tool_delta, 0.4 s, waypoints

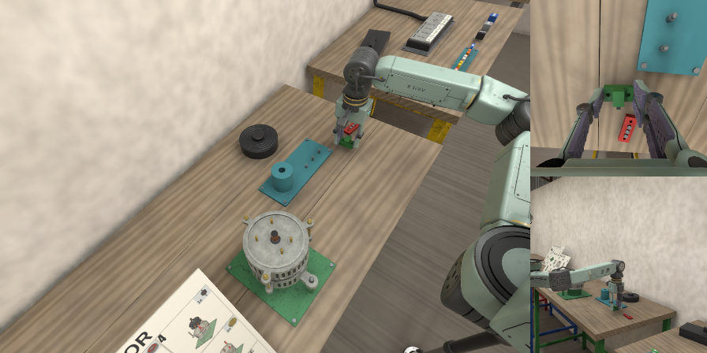R 187 658 626, 0 100 0, -83 0 56, 43. Base. Camera 700, -8 79 60, 100 10 0

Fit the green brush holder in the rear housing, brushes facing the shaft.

R619486421500500451494 B500500500
